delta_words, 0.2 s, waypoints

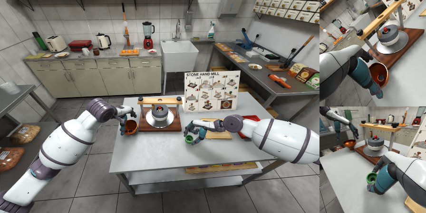R 178 630 381, -46 84 -29, -53 1 85, 24, tips 22 27 153, 23 89 155, 9 56 79. L -193 584 459, 0 100 0, -30 1 -95, 119, tips 22 12 152, 34 -127 155, 9 -128 155. Base. Head 1 44. Camera 689, 0 69 72, 100 0 0

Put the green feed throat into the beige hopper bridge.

R down 12 tipnear 1 tipleft 1 close 15t502520496i503480496m500500500 L right 0 open 1t500500500i500498500m500500500 B500500500
